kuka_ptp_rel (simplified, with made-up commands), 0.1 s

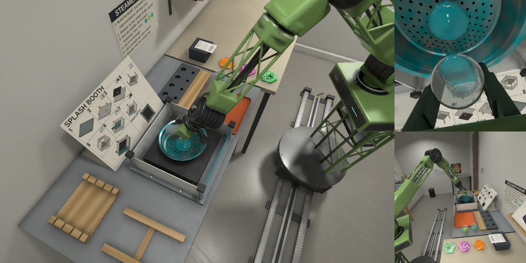R joints -19 49 99 -70 26 110, 964 213 166, 48 -26 -84, 48 88 0, 53. Torso joints 728. Base. Camera 916 703 938, -4 -53 -84, -100 5 2

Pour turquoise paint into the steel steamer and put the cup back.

PTP_REL {A1 0.50, A2 0.14, A3 -1.12, A4 7.70, A5 -0.10, A6 -7.77}
GRIP(43.3)
